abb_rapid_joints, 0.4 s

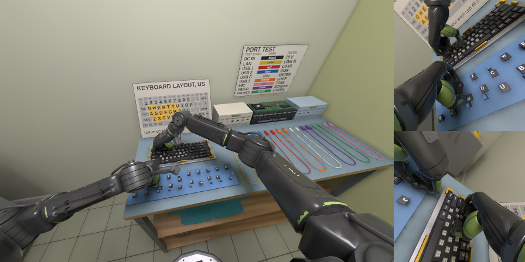R joints 71 10 -71 63 86 -64 -38, 554 53 13, 2 -2 -100, 14 99 -2, 14, tips 17 26 106, 17 67 107, 7 43 74, -10 40 66, -21 39 59. L joints 56 35 -73 125 29 -95 77, 426 84 5, -1 -1 -100, -100 2 1, 4, tips 18 -33 107, 18 -59 108, 6 -45 63, -10 -43 56, -22 -41 51. Torso joints 362. Base. Camera 107 -16 515, 75 -16 -64, -20 -98 0
T_ROB_R: MoveAbsJ [70.9,10.4,-71.1,63.3,86.2,-63.8,-37.5], vmax, fine, tool0;
T_ROB_R: g_MoveTo 14.2;
T_ROB_R: Set_thumb [17.4,26.0,106.1];
T_ROB_R: Set_index [17.2,67.3,107.4];
T_ROB_R: Set_middle [6.6,43.1,73.9];
T_ROB_R: Set_ring [-10.0,40.4,66.1];
T_ROB_R: Set_little [-20.9,39.3,59.4];
T_ROB_L: MoveAbsJ [56.2,35.0,-73.0,125.1,28.9,-94.9,76.8], vmax, fine, tool0;
T_ROB_L: g_MoveTo 4.4;
T_ROB_L: Set_thumb [17.6,-32.6,106.8];
T_ROB_L: Set_index [18.2,-58.7,108.1];
T_ROB_L: Set_middle [6.3,-45.2,62.6];
T_ROB_L: Set_ring [-10.1,-43.1,55.6];
T_ROB_L: Set_little [-21.8,-41.4,51.0];
Set_torso [362.2];
Set_base [0.0,0.0,0.0];

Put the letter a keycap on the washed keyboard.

T_ROB_R: MoveAbsJ [70.2,14.0,-76.0,76.2,65.7,-56.5,-1.9], vmax, fine, tool0;
T_ROB_R: g_MoveTo 14.7;
T_ROB_R: Set_thumb [16.7,26.0,106.6];
T_ROB_R: Set_index [17.0,67.1,107.3];
T_ROB_R: Set_middle [6.6,43.6,73.1];
T_ROB_R: Set_little [-21.4,39.3,58.9];
T_ROB_L: MoveAbsJ [56.2,35.0,-73.0,125.0,28.9,-94.8,76.7], vmax, fine, tool0;
T_ROB_L: g_MoveTo 0.0;
T_ROB_L: Set_thumb [17.9,-38.5,103.5];
T_ROB_L: Set_index [19.4,-51.7,104.7];
T_ROB_L: Set_middle [6.3,-44.8,63.0];
T_ROB_L: Set_ring [-10.2,-43.4,55.3];
T_ROB_L: Set_little [-21.3,-41.1,51.3];
Set_base [-0.1,-0.2,0.0];
